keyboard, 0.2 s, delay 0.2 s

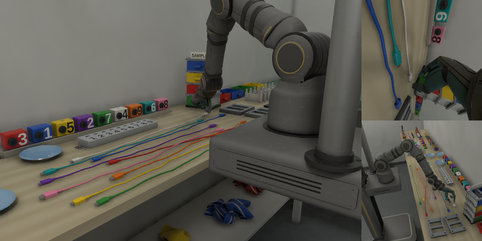R 98 288 1244, 45 64 62, -81 0 59, 11, tips 13 23 105, 13 56 105, 5 37 63. Base. Camera 326, 0 26 96, 100 0 0

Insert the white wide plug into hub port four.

> a3 f11 w7
